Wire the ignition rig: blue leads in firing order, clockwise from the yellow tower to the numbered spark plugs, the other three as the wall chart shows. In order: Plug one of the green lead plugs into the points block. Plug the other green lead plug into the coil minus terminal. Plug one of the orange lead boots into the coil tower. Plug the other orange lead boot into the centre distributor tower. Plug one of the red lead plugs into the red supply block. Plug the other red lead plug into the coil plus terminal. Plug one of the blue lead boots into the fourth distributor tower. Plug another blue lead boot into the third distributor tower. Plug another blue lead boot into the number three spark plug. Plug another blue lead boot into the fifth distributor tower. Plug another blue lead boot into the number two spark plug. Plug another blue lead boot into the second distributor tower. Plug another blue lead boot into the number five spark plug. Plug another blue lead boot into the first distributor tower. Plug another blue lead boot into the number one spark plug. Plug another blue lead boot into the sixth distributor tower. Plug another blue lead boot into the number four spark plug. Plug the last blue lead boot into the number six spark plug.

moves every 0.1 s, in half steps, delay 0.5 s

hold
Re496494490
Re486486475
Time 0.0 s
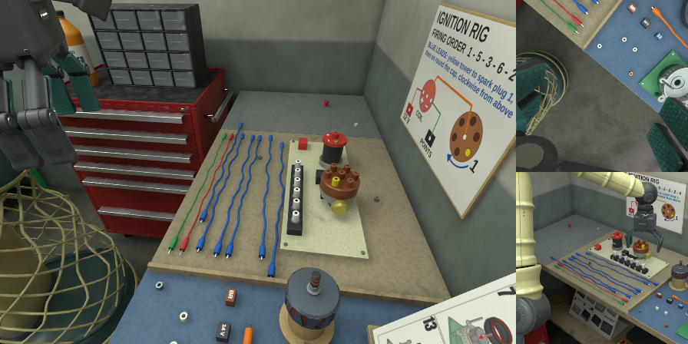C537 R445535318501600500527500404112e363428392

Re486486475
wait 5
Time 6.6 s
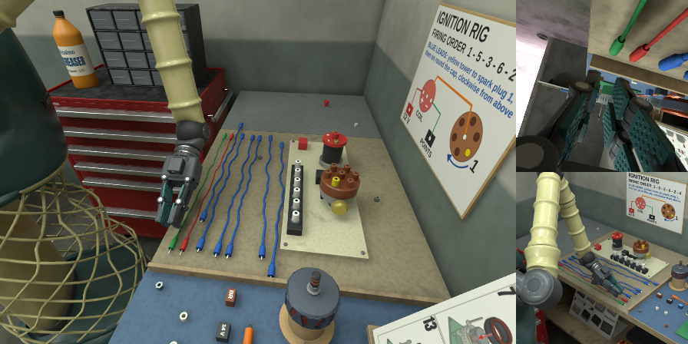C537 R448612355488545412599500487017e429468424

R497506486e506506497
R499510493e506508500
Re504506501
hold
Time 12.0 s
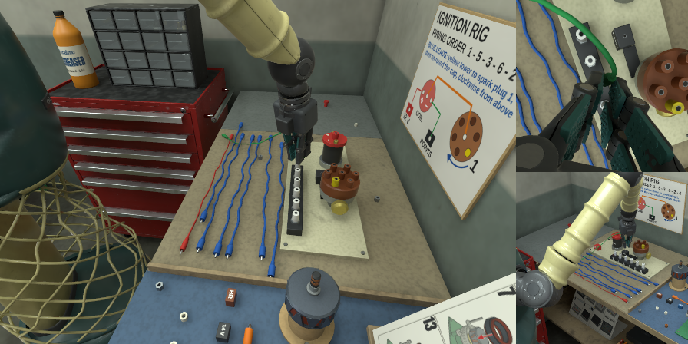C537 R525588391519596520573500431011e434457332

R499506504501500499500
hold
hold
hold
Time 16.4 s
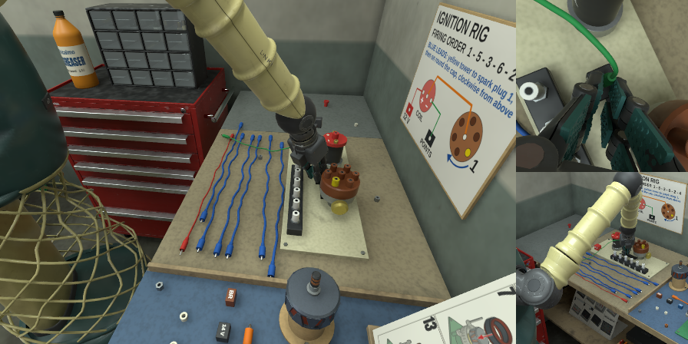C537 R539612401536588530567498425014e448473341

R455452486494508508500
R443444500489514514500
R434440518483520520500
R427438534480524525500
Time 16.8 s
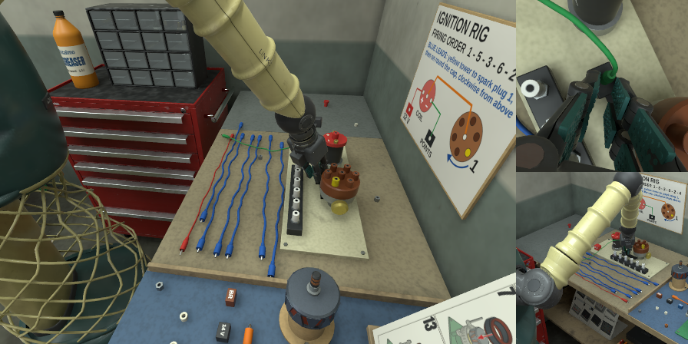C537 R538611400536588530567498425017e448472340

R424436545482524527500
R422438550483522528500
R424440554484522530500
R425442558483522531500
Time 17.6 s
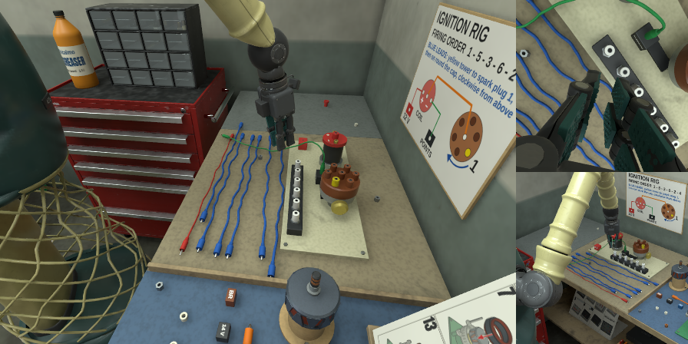C537 R512587407516599506547498412017e428446364

R434462564492524531500
R438468562494526531506
R444474559497526531500
R451484558499528530503
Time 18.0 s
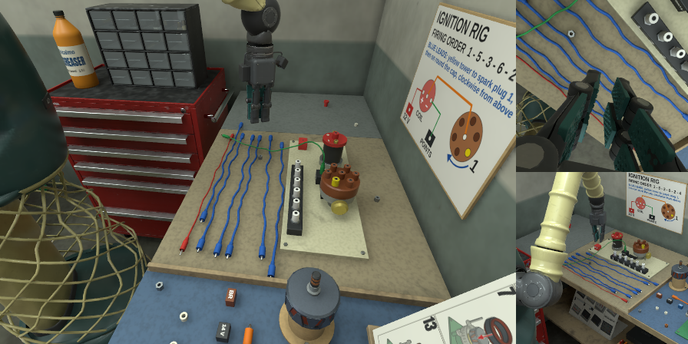C537 R496575419494600496532498405017e419440378

R456498558500528528500
R460508557499530527504
R468520552501532524500
R477534551503534523504
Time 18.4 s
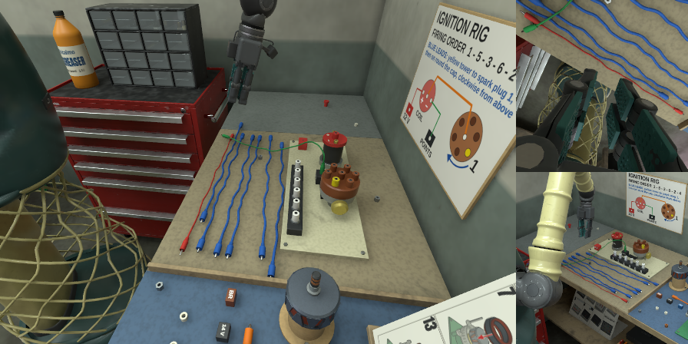C537 R482567432472596494514498401023e416439386

R487548547506534520500
R494560545507534518504
R497564542506536517500
R500564540507536516505
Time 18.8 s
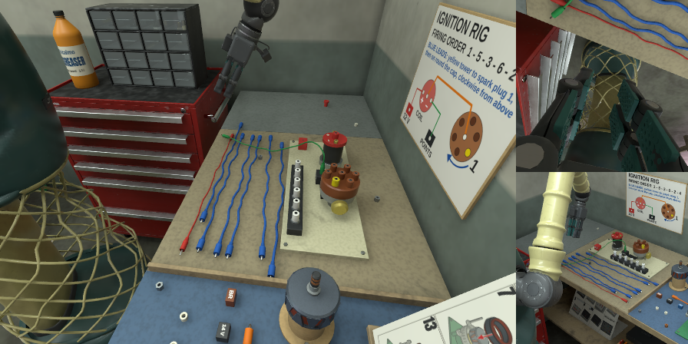C537 R473567444453588501493498400031e419442391

R501560538510536516500
R500554534510536516506
R500548531511536514500
R500538528513534516500
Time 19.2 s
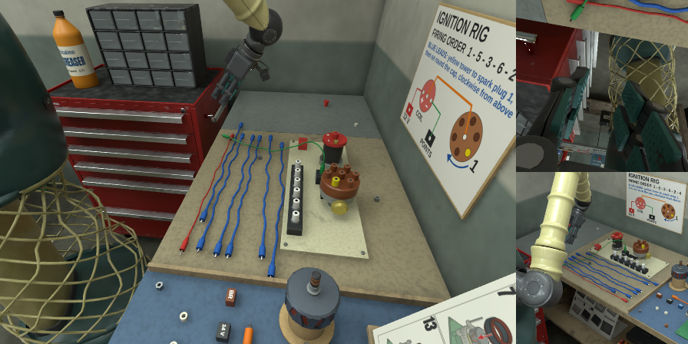C537 R470578454443581517469499405039e428450392

R499530524516534516500
R497530520517532514500
R492540523517530514500
R490548524516526513500
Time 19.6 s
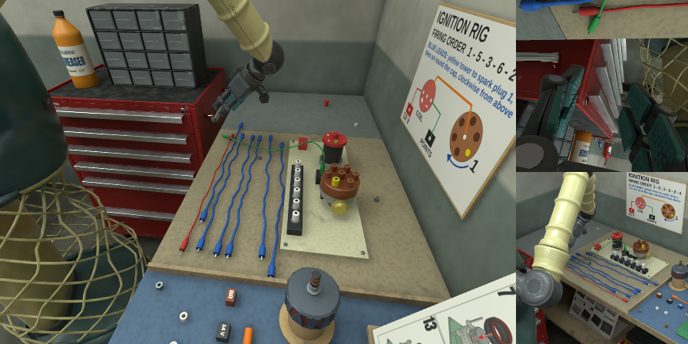C537 R471590461441572537446499416050e438460390

R490544521510518507500
R493532513506508503500
R494514506
R497504503
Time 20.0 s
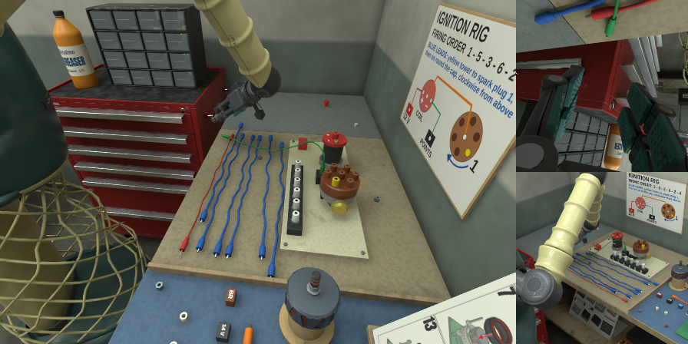C537 R470597466445561557428500431050e446468380

hold
hold
hold
hold
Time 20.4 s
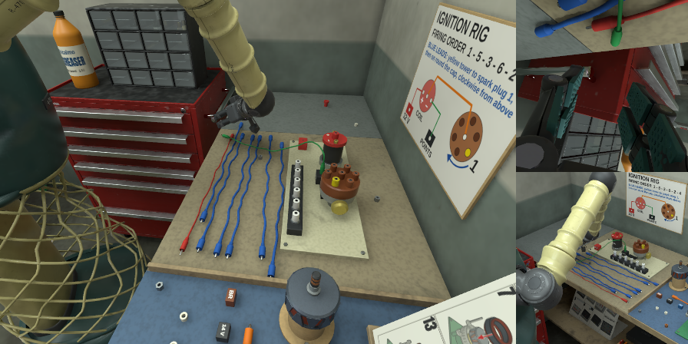C537 R469605470448554566421500438050e453478374

R499500499
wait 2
R499498501
hold
R499500501500500500466
R494512506494494497500
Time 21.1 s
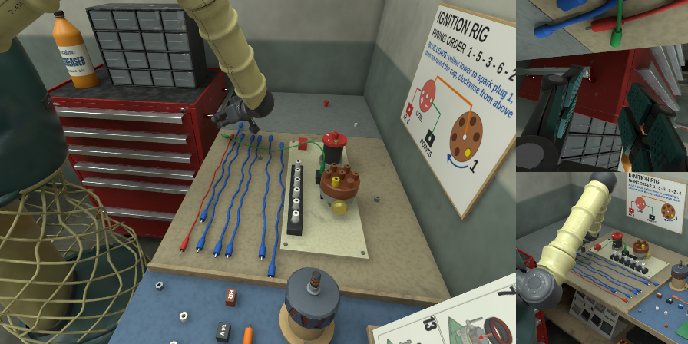C537 R468605470448554567421500439050e453478374

R489526511489488492500
R486538517486482486500
R486542517486482486500
R492540511490488490500
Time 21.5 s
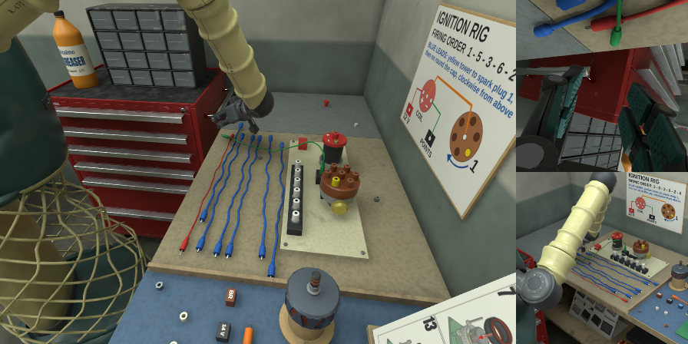C537 R468605470448554567421500439050e453478374

R499534504494494494500
R500526497
R500520497
R501512499
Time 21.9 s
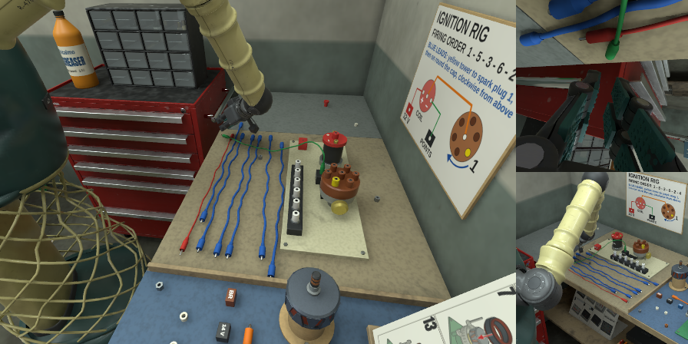C537 R466611472446562557428501431016e452478383

R500504500
hold
R500500500500500500484
hold
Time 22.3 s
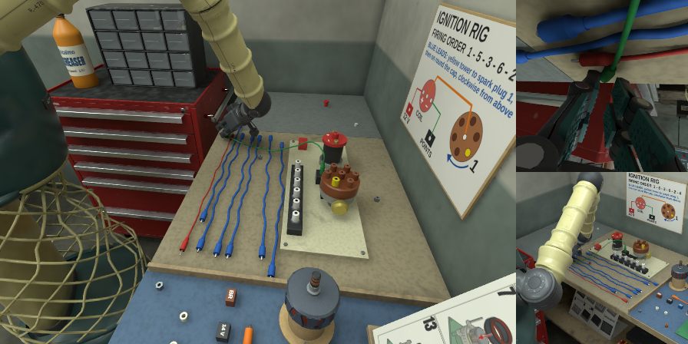C537 R465618473446566552430500428016e452481390

hold
hold
hold
hold
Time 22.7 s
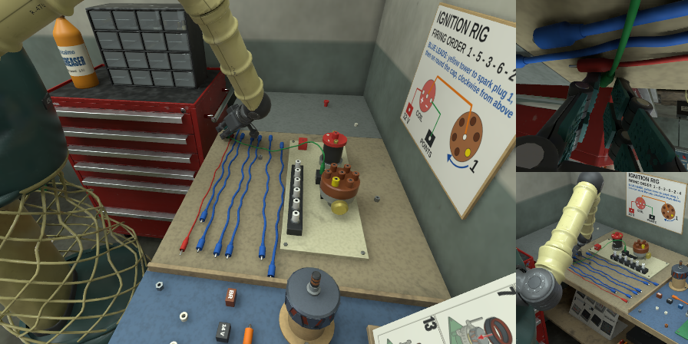C537 R466619473446566552430500428016e453482390

R499478501
R500456500497498497500
R513436490490490490500
R525430480486482483500
R541438470483478480500
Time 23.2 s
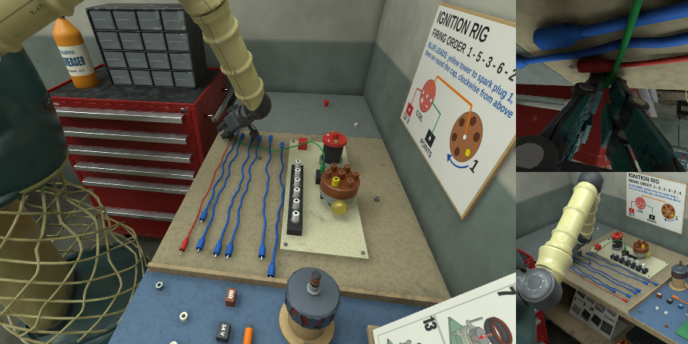C537 R466619473446566552431500428011e453482390

R549454462482476479500e449452548
R557464457482474476500
R557470457483474475500
R558474456484476473500
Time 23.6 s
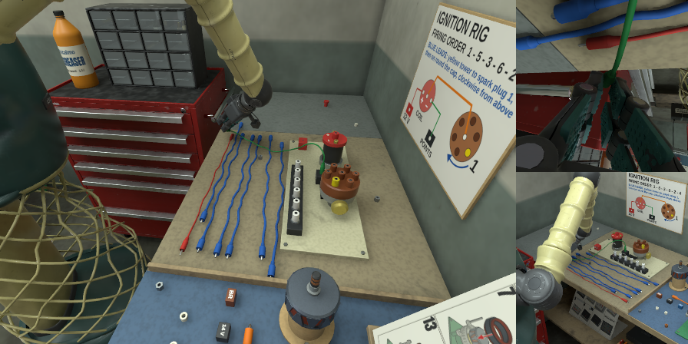C537 R468609471447571547434501425011e448475391

R558476453484476473500
R559474455486476472500
R558474459489476472500
R557476457490476470500
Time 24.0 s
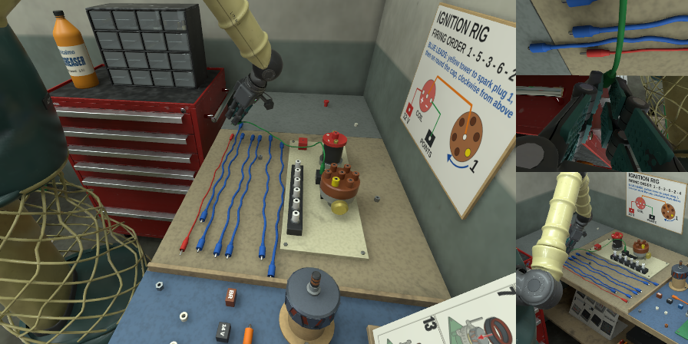C537 R478599463454584529448501415011e438464400

R558476456490474470500
R558476456491474469500
R558476459493476470500
R558474459494476469500
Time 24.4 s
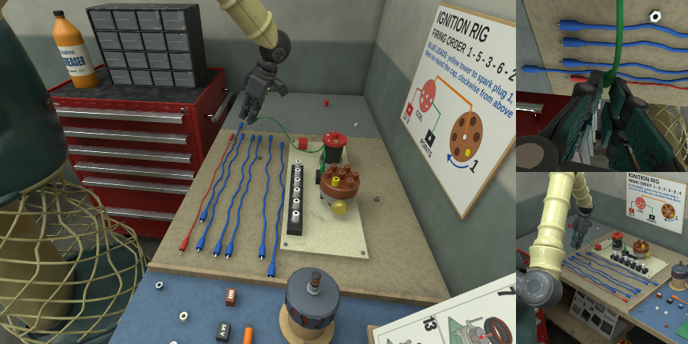C537 R491594453468594513464501407011e431459405

R558474459496476470500
R558474456497476469500
R558474456500476469500
R559474457500476469500
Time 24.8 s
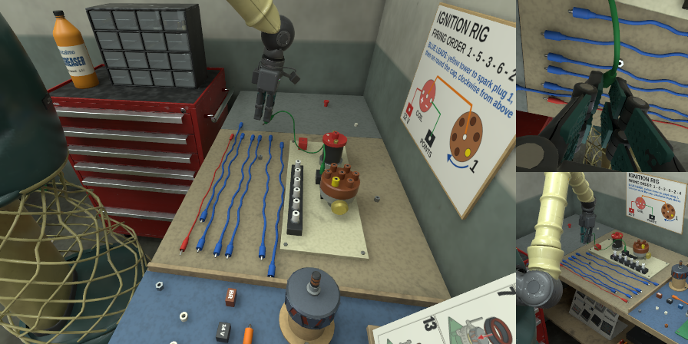C537 R503589444487599504482501402011e427455406

R559474457501476470500
R559474457503476469500
R561474456506476469500
R564474456507476470500
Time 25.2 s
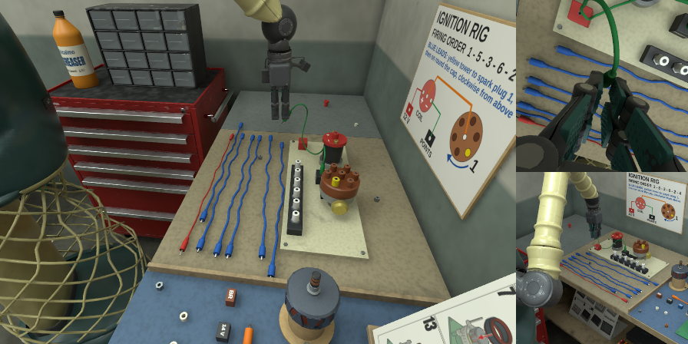C537 R515583435508600501499501400011e423450404

R568480460507476470500
R572492470508478472500
R572506482508480475500
R551520491506486483500
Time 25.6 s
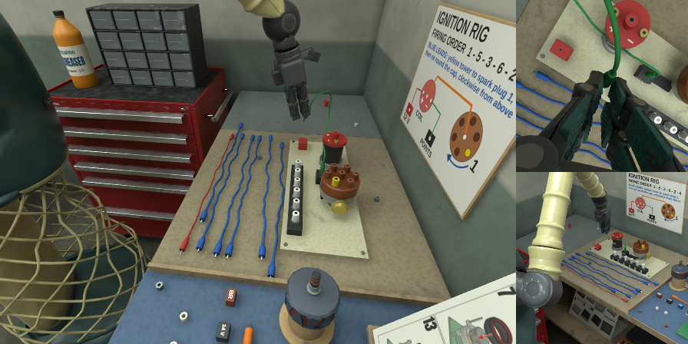C537 R528578426529595506517501401011e423447395

R527528499503492492500
R508518503501498496500
hold
hold
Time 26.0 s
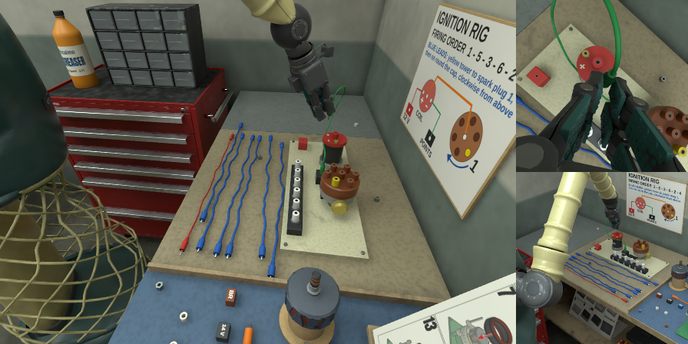C537 R543574419546587517533501406011e428447379

hold
hold
hold
hold
